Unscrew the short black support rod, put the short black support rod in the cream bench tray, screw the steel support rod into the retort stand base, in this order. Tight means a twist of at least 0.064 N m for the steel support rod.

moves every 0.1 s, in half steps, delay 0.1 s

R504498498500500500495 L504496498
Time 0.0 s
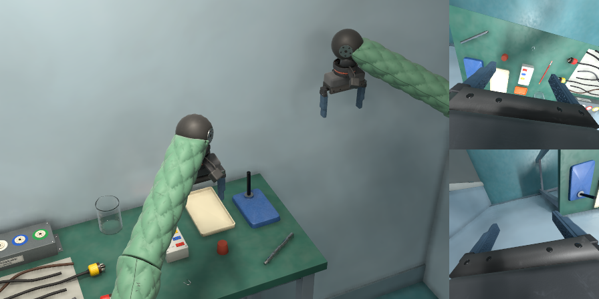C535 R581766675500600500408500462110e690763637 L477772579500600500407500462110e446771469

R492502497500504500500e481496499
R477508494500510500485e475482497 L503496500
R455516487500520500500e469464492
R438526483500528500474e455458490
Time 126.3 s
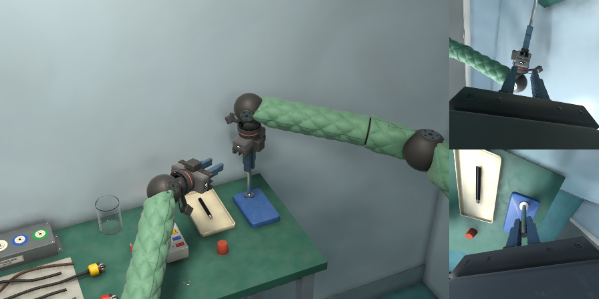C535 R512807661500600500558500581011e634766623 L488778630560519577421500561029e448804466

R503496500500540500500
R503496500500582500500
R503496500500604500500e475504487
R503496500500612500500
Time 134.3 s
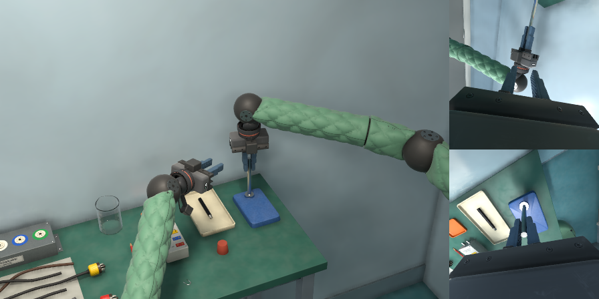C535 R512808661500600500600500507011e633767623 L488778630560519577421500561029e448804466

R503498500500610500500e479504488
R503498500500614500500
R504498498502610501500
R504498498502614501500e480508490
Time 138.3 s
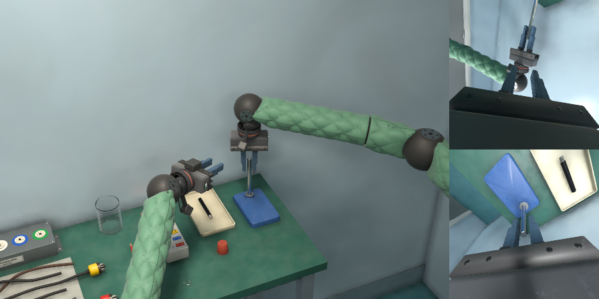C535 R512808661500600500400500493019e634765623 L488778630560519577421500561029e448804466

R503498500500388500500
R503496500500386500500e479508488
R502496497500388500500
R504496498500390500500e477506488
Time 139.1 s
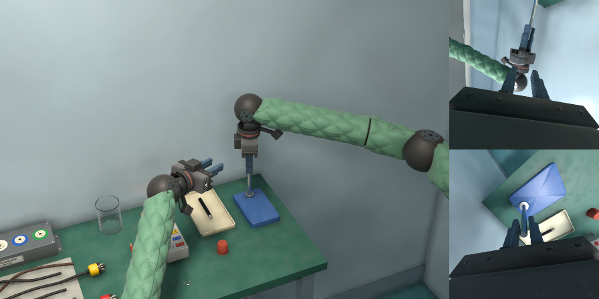C535 R512808661499600500510500400019e634767623 L488778630560519577421500561029e448804466

R504494498501390498500
R502498497500388500500e478508489
R503498500500388500500
R503496500500388500500
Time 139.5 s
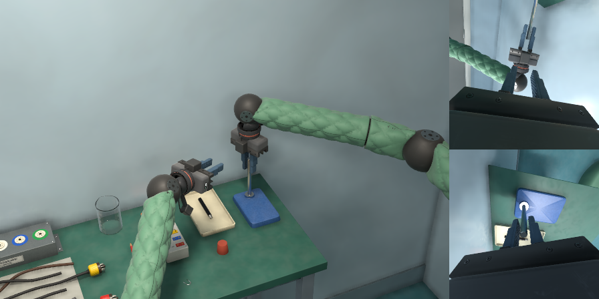C535 R512808661500600500578500438019e634767623 L488778630560519577421500561029e448804466

R504498498500390500500e477508488
R504496498500388500500
R503494500502390501500
R502498497502388501500e477510491
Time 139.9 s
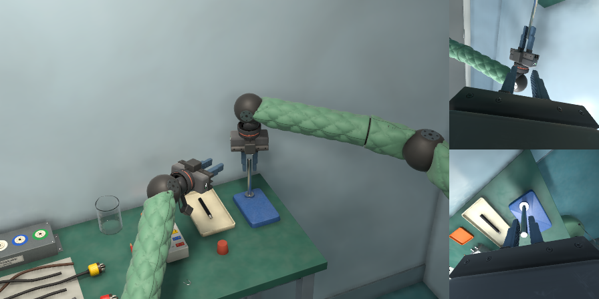C535 R512808661500600500599500512019e634766623 L488778630560519577421500561029e448804466

R504498498500388500500
R504494498500392500500
R503496500500428500500
R501496498500470500500
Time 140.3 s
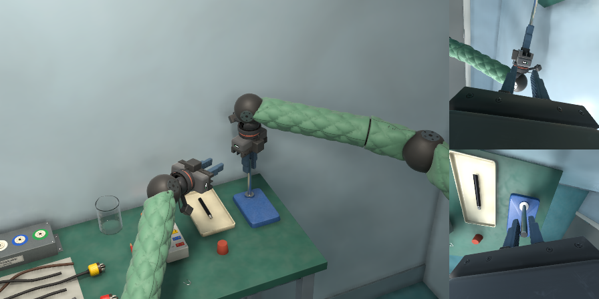C535 R512808661500600500563500577019e634767623 L488778630560519577421500561029e448804466

hold
R502496497500500500481
R504496498
hold
hold
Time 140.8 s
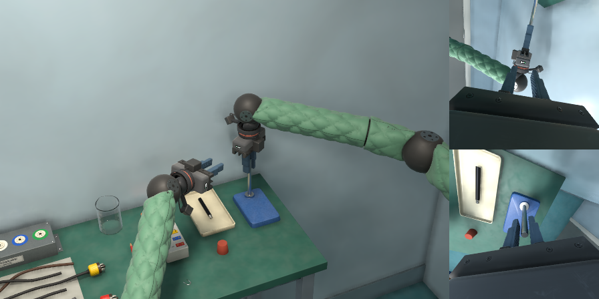C535 R512808661500600500558500581012e633767623 L488778630560519577421500561029e448804466

hold
hold
R502496497502504501500
R504498498502540501500e477504491
R503498500500580500500
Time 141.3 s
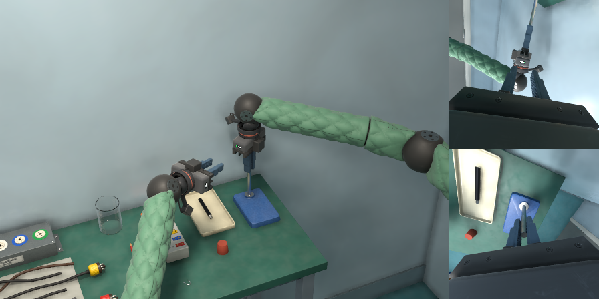C535 R512808661500600500559500581011e633767623 L488778630560519577421500561029e448804466

R503498500500604500500e478504487
R502498497502608501500
R502498497502610501500e475504490
R503498500500610500500
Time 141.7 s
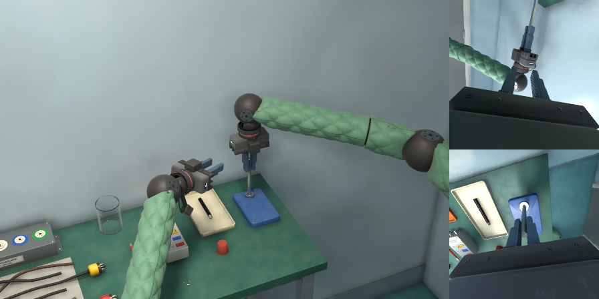C535 R512808661500600500596500528011e633766623 L488778630560519577421500561029e448804466

R504498498499612502500
R504498498502610501500e480506490
R501498498500608500500
R502498497499610502500
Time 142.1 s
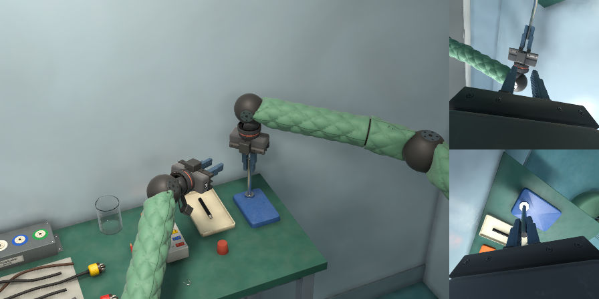C535 R512808661500600500587500451011e633766623 L488778630560519577421500561029e448804466

R502498497502608501500e478506489
R504498498500608500500
R504498498499610502500
R502498497499610502500e480510490
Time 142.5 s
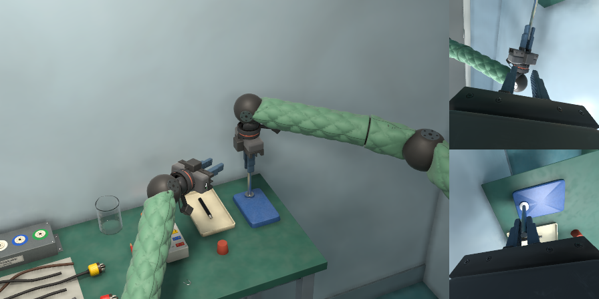C535 R512808661500600500528500404011e633766623 L488778630560519577421500561029e448804466

R502498497500610500500
R502498497502610501500
R502498497502608501500e481506489
R504498498499608502500
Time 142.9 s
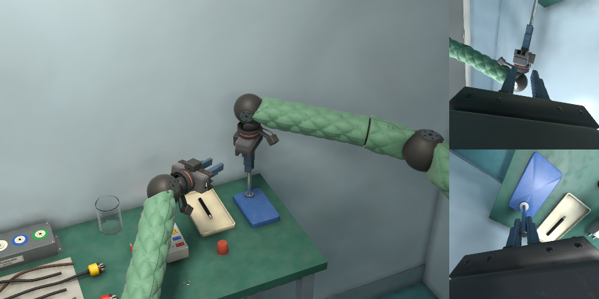C535 R512808661500600500451500413011e633766623 L488778630560519577421500561029e448804466

R504498498500612503500
R504498498502610501500e480508490
R502498497500610500500
R502498497500608500500e475502487
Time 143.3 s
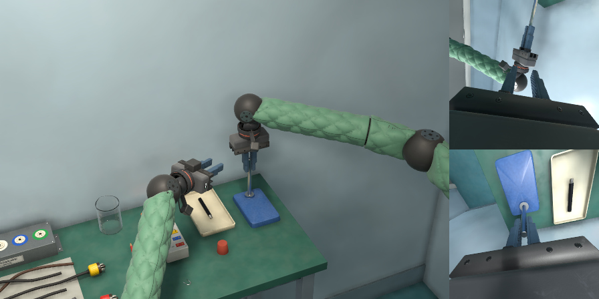C535 R512808661500600500404500472011e634766623 L488778630560519577421500561029e448804466

R502498497502596501500
R502498497500578500500
R504496498500562500500
R502496497499548502500
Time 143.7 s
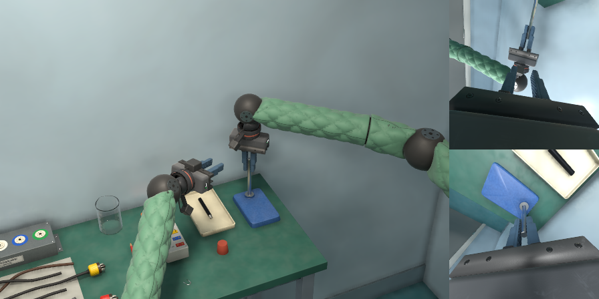C535 R512808661500600500408500539011e633765623 L488778630560519577421500561029e448804466

R503496500500538500500
R503496500502532501500
R504496498502518501500
hold
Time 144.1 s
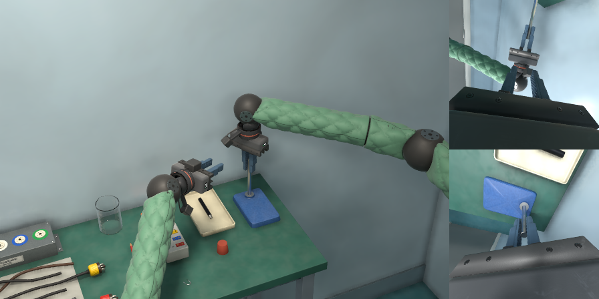C535 R512808661500600500423500564011e633766623 L488778630560519577421500561029e448804466

R504496498499502502500
hold
R502496497500500500514
hold
hold
